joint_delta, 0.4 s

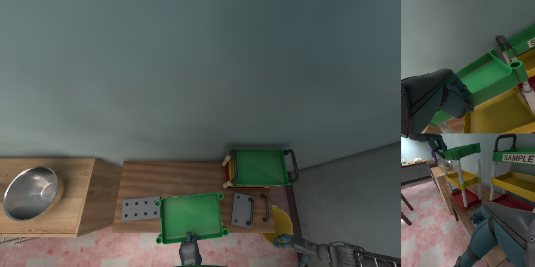R joints 0 79 -94 88 7 37 51, -22 -381 214, -50 36 -78, 69 71 -11, 96, tips 15 -12 123, 21 106 124, 4 106 125, -13 107 122. L joints -24 25 -89 114 -80 -99 100, 68 29 345, 33 5 -94, -91 -23 -34, 0, tips 14 -39 124, 24 -49 125, 6 -52 124, -10 -43 55. Torso joints 661. Base. Head 0 69. Camera 216 0 1079, 36 0 -93, 0 -100 0

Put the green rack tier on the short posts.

Rt500500500i500500500m500500500r500500500 L505501508481518519511500t514447458i490527484m497528478r500500500 B500500500 E499500
